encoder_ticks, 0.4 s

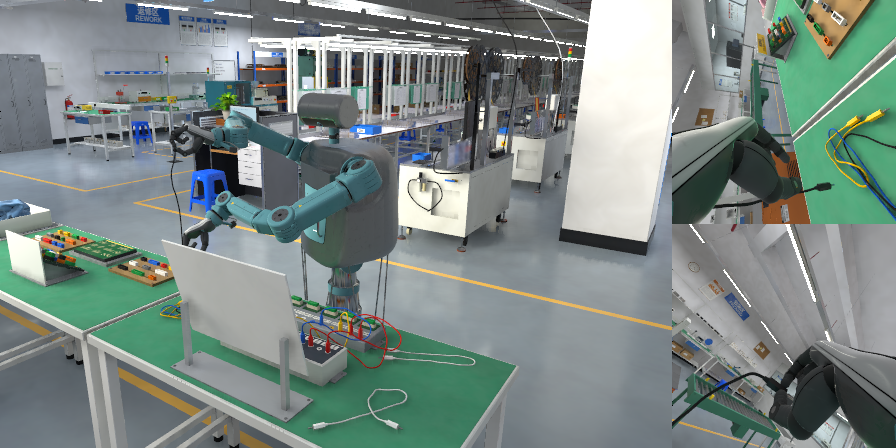R joints 121 16 -99 99 22 -80 95, 610 -14 570, 82 -1 -58, 58 0 82, 1, tips 18 35 107, 19 56 108, 6 45 63. L joints 66 0 -73 76 10 -85 26, 575 -9 198, 29 49 -82, -86 50 0, 14, tips 15 -26 124, 15 -67 125, 6 -43 74. Torso joints 381. Base. Camera 866 1758 832, -41 -87 -28, -90 43 1
3421,2232,923,3174,2302,1137,3126,1,18,35,107,19,56,108,6,45,63,2798,2044,1215,2914,2166,1077,2348,14,15,-26,124,15,-67,125,6,-43,74,381,0,0,2048

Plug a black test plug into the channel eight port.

3421,2232,923,3174,2302,1137,3127,0,20,54,96,23,39,95,6,45,63,2798,2044,1215,2914,2166,1077,2348,14,15,-26,125,14,-67,126,6,-43,74,381,0,0,2048
